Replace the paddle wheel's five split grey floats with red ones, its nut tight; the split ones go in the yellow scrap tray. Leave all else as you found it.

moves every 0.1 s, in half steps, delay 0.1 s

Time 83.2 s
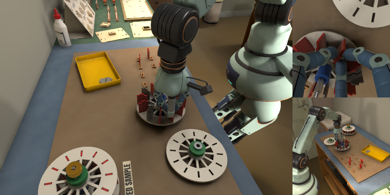C541 R517598350505600504410506457014t500483646i511507646m487507646e568495402

R500494500t500501500
R500480500
R502460501500514500500
R504436508500546503500
R509424521501576506500
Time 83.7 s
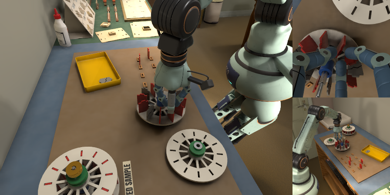C541 R518589350504600503404505472015t500484647i513508646m487508647e571491404

R518434543503594507500
R526454563503604507500
R530482574501608506500
R530510574498610506500
R523544556499608504500
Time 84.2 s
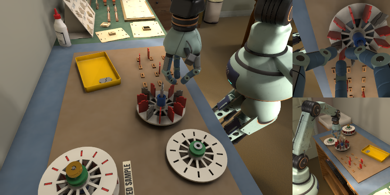C541 R524581366501600501421500562015t500484647i513508646m487508647e580478418

R516564539500594503500
R507570517500560503500
R502560504499528502500
R500544500
R500524500500502500500
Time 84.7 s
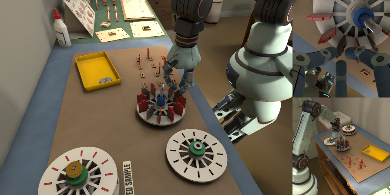C541 R526596372500600500461500592015t500484647i513508646m487508647e577480417

R500510500
hold
hold
Rt500504500i498498500m503498500
Rt500505500i497498500m504498500
Rt500505500i496498500m504498500
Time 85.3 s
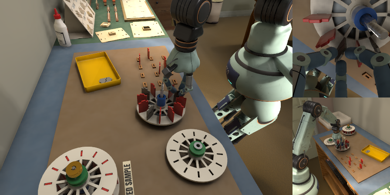C541 R526598372500600500461500592010t500487647i512507646m488506647e577481417

Rt500505500i496498500m505497500
Rt500500499i496497500m503498500
Rt500499500i496497500m500500499
Rt500504498i497498498m504497497
Rt500510496i492495494m510494494
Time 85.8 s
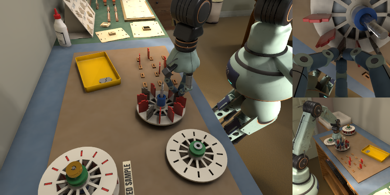C541 R526598372500600500461500592005t500488647i508505647m491505646e577481417

Rt500515493i487492490m515491491
Rt500515493i486491490m516490490
hold
R500492500t500513493
R500480500
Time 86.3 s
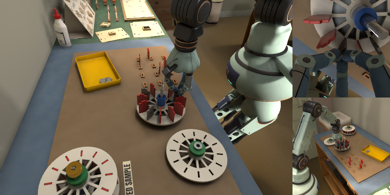C541 R526597372500600500461500592001t500491647i506505645m494505646e577481417

R500456500
R499434502500498500500
R489424509499488504500
R473428517497478508500
R451454534497466510500
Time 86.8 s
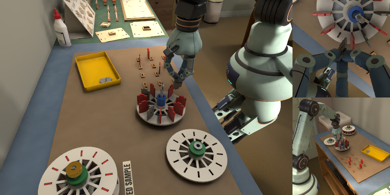C541 R523580373496600498453500588001t500491647i506505645m494505646e583475423

R430488548497454515500
R412512560499444519500
R407522564499440522500
R407526564502440524500
R406528565504440525500
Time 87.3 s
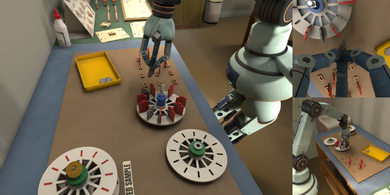C541 R500582389481598492417489554001t500491647i506505645m494505646e578477428

R403530566507438527500
R405528567509440529500i488490491
R406528565511440530500
R403530566512440531500
R404532564515444531500
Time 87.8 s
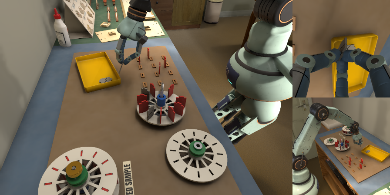C541 R473590406463592484407463499001t500491647i506505645m494505646e566484434

R408534562516448529500
R424544554514458525500
R444556541510474517500
R468552524506486509500
R488538506
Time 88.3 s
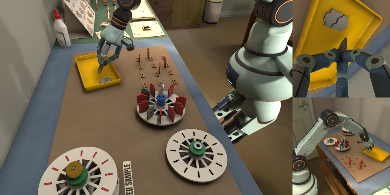C541 R455602419453586479421449466001t500491647i506505645m494505646e553496439

R498520499
R501508498
Rt500514492i489491492
hold
Rt500512494i490492494m513492492
Rt500505498i496497498m505496497
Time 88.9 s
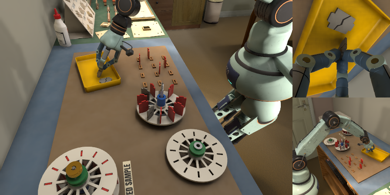C541 R455604419453586479421449466001t500491646i506505645m494505646e552497439

Rt500499500i501500500m499500500
Rt500497500i502501500m497501500
Rt500496499i504502499m496502499
Rt500492499i508504500m492503500
Rt500492500i508503501m492503501
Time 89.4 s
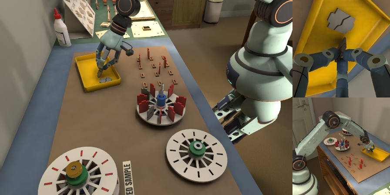C541 R455604419453586479421449466008t500487647i509507645m491507645e552497439

Rt500495500
Rt500499500
R506492502
R514478505m499500500
R530460509501504496500
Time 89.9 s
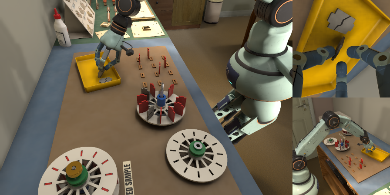C541 R456603419453586479421449466021t500481646i516509646m484510647e554495440

R552446513500508490500
R581452511500514480500
R602470509501520471500
R614484506503524465500
R618494504506524465500
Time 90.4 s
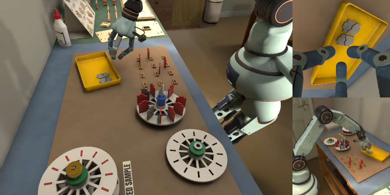C541 R476592422465592485411462476021t500481646i516509647m484509646e568482440

R620500505507526466500
R620500505507526466500
R611508504509524467500
R595518502508522471500
R563526501506518477500
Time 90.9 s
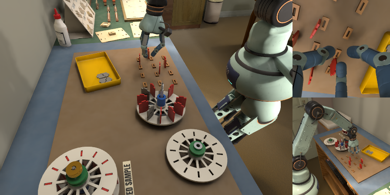C541 R510594424493600497400493499021t500481646i516509647m484509646e578475439

R530528499505510486500
R511522498503506492500
R503508500
hold
hold
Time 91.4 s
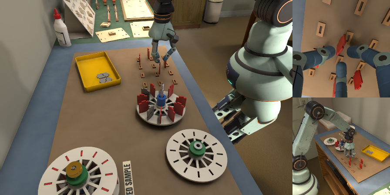C541 R514598424499600500400499504021t500481646i516509647m484509646e576477438

R497512500
R496524502
R496528502
R500526500
hold
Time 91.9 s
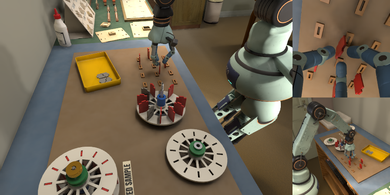C541 R513603424500600500400500504021t500481646i516509647m484509646e572479438

R500504500
hold
hold
Rt500505500i496497500m504498500
hold
Ri496497500m504497500
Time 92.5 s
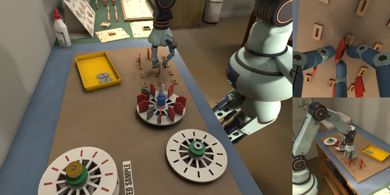C541 R513604424499600500400499504018t500483646i515508647m485509647e572479438

Rt500505500i495497500m504497500
Ri495498500m504497500
Rt500505500i495498500m505498500
Rt500499500i497498500m505497500
Rt500499500i500499500m505497500
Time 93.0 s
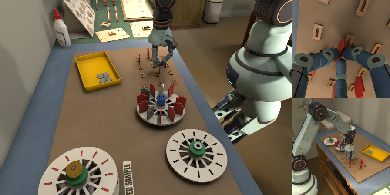C541 R513604424499600500400499504006t500489647i509506647m490506647e572479438

Rm506496499
Rt500508497i493496496m505497496
Rt500513494i486492491m509494492
Rt500516492i482490488m513491489
R500498500i485490490m515490489
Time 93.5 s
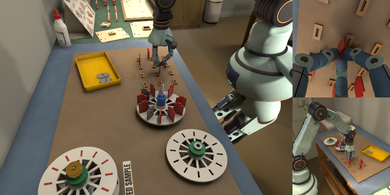C541 R513604424499600500400499504001t500489646i506505646m494505646e572479438

R500486500t500513493
R502470494500502500500
R507450470500514500500i487489490
R514438443500528500500
R520442414500546500500
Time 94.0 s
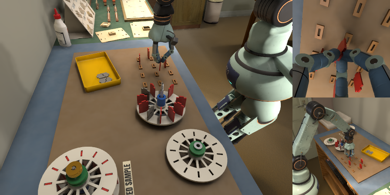C541 R514596420499600500401499512000t500490646i506505646m495504646e578475437

R523448396500562500500
R525452387500568500500
R526454388498568499500
R528456387498568499500
R526460388498568499500
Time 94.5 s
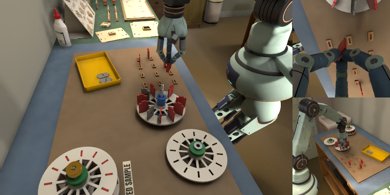C541 R521582391499600500423499564000t500490646i506504646m495504646e585473429

R522488408500558500500
R517518428500546500500i487489491m514490490
R508554459497532500500
R504578481497522500500
R501566496498512499500
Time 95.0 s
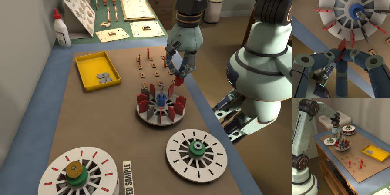C541 R526586372499600500457500590000t500490646i506504646m495504646e580478419

R500544500
R500522503i488488491m514489490
R502506501
hold
hold
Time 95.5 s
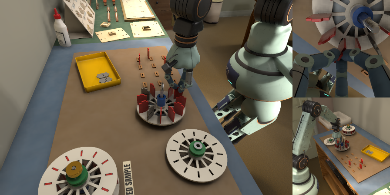C541 R526595372500600500461500592000t500490646i506504646m495504646e578480418

R499500502
R498504503494496501500
R499508504492492501500
R499508504
R499508502497498500500
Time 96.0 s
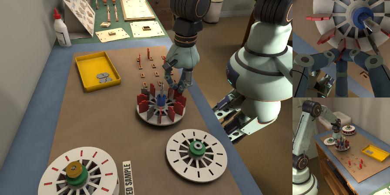C541 R526596372499600496457503590000t500490646i506504646m495504646e578479419

R500508500i489488491m514489489
R500508500
R500508500
R500508500i484491489m514491490
hold
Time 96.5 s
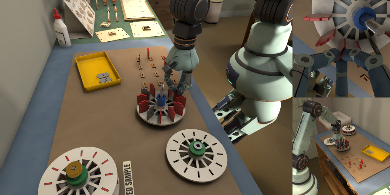C541 R526598372499600495457504590000t500489646i506504646m495504646e577480418

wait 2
Rt500507497i492495495m507495495
Rt500499500i500499500m501500500
Rt500498500i502501500m498501500
Rt500496500i504502500m497502500
Rt500496499m496502499
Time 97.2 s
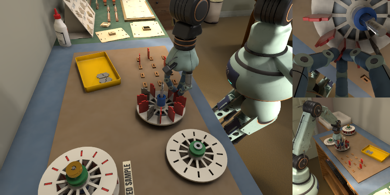C541 R526598372499600495457504590004t500487647i508505646m493505646e577480418

Ri503502500
Rt500499500i503502500m496502500
Ri503501500m496501501
R500492500m497501501
R500480500
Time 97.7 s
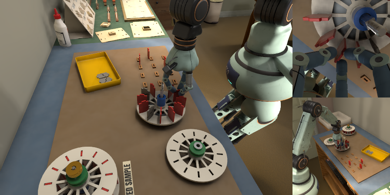C541 R526597372499600495457504590014t500484646i512508646m488507646e577480419

R496460502502482501500
R487438508502452501500
R473436517503426502500i501500500m499500500
R453456530504414501500
R445490535504408501500
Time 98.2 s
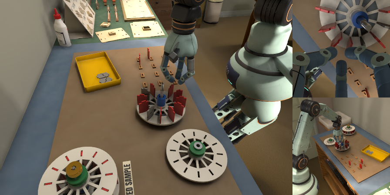C541 R522585375499600497425501566015t500484647i513508646m487508646e580477423

R451528531504408501500
R469552519503430500500
R486558509503458500500
R496550502502480501500
R500536500
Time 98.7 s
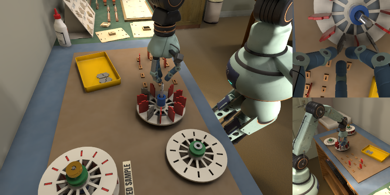C541 R513594381500600500401500510015t500484647i514508646m486508646e572483420

R500520500
R500508500
hold
hold
hold
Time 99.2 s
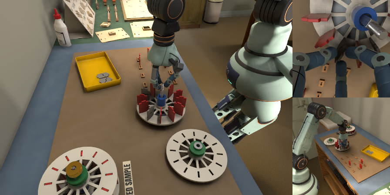C541 R513598381500600500400500509015t500484647i514508646m486508646e571484420

Rt500505500i496498500m504498500
hold
Rt500505500
Rt500505500i496498500m504498500
Rt500500499i498499500m504497500
Rt500499500i501500500m504497500
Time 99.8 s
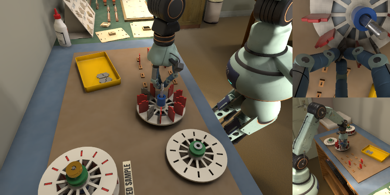C541 R513598381500600500400500509007t500489647i510506647m490506647e571484420

Rt500502499i499499499m501498499
Rt500509497i493495496m506496496
Rt500514493i487492492m511493492
Rt500515492i484490490m515490490
R500494500i487490491
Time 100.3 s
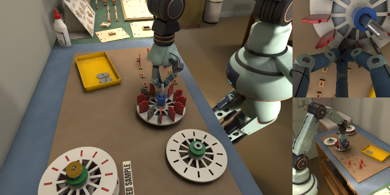C541 R513598381500600500400500509001t500491646i506506645m494506646e571484420

R500482500m513490491
R500462500m514490490
R500436500i489490492
R493424507498496503500
R480426518497492508500
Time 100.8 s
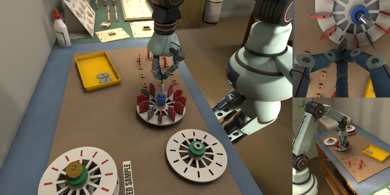C541 R512585381499600499400499508001t500491646i506505645m494505646e576480423

R457450536496488512500
R435488552495484516500
R419516565493482520500i487491491
R411528572492480524500
R410534573494478525500
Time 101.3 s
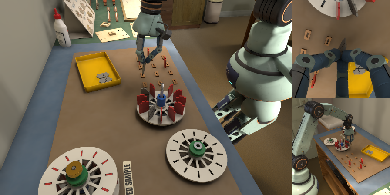C541 R493582395483598492402483493000t500491646i506505645m495505645e574479430

R409536575496478526500
R407536574497478528500
R407536574496478529500
R407536574499478529500
R406538575499480529500
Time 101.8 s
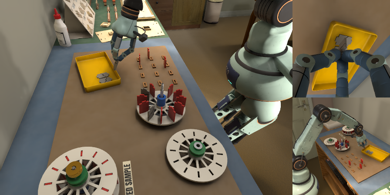C541 R468591415463591483412459474000t500491646i506505645m495505645e562487438

R416542568500484524500
R428550559500488520500
R450548538501492513500
R477540515
R495526504
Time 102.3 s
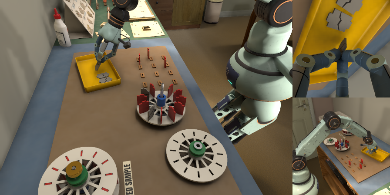C541 R451603428452585478422448466000t500491646i506505645m495505645e551498444

hold
hold
hold
Rt500507497i493495496m506495496
Rt500499500i499500500m501500500
Rt500498500i502501500m498501500
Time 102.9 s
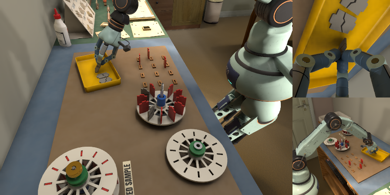C541 R451604428452585479422447466001t500490647i506505645m495505645e550499444

Rt500496500i504502500m497502500
Rt500493499i507503500m492504500
Rt500492500i507503501m492503501
Rt500495500i506502501m493502501
Rm496501501
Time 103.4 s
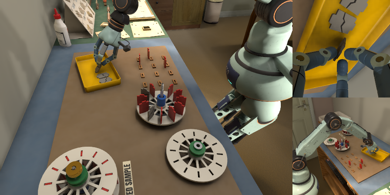C541 R451604428452585479422447466017t500481647i513509646m487509646e550499444

R502496501
R508486503m498500500
R523468509501504496500
R543450516501508488500i501500500m499500500
R565448522502514477500
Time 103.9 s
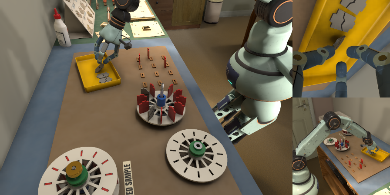C541 R455599429453586480420449468021t500480647i516509646m484509647e555493444

R585462529503520465500
R599480534506526457500
R605492536510528455500
R599502534510528458500
R588514529511526461500
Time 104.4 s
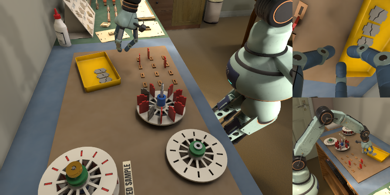C541 R480593438481598491403479485022t500480647i516509646m484509647e565484445

R565524522509520470500
R535528513508514479500
R514522505504508488500
R503510500
R501502498501500498500
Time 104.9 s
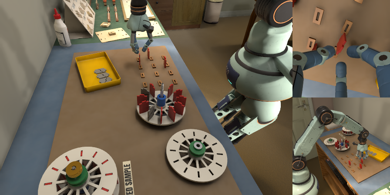C541 R492598442500600499400500498022t500480647i516509646m484509647e563486445

hold
hold
R497512500
R494524501
R497528500
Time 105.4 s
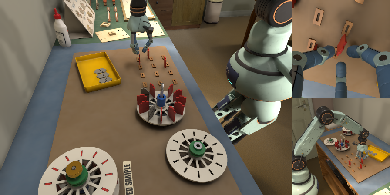C541 R492601442500600499400500498022t500480647i516509646m484509647e561487445

R500524500
R500514500
hold
R500500500
hold
Rt500506500i496498500m504498500
hold
